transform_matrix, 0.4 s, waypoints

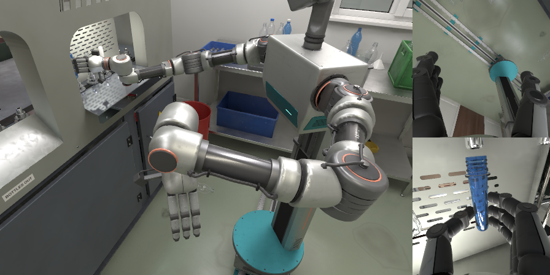R 935 -483 1252, 95 -31 0, 31 95 0, 18, tips 0 -19 144, 23 17 146, 0 17 146, -23 17 146. L 593 395 1195, 0 0 -100, 0 -100 0, 126, tips 0 76 145, 23 -74 147, 0 -74 147, -23 -74 147. Base. Camera 653 811 1712, -22 -77 -59, -97 25 3
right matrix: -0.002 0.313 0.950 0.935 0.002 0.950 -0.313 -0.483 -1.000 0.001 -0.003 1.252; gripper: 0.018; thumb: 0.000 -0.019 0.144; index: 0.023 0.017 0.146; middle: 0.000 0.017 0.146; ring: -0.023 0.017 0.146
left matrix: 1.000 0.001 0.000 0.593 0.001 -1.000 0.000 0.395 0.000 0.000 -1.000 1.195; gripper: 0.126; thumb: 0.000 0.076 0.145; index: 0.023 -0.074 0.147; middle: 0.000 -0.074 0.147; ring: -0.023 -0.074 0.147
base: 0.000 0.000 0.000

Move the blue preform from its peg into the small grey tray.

right matrix: -0.001 0.313 0.950 0.926 0.001 0.950 -0.313 -0.480 -1.000 0.001 -0.002 1.284; gripper: 0.003; thumb: 0.000 -0.004 0.138; index: 0.023 0.008 0.143; middle: 0.000 0.008 0.143; ring: -0.023 0.010 0.144
left matrix: 1.000 0.002 0.000 0.593 0.002 -1.000 0.000 0.395 0.000 0.000 -1.000 1.195
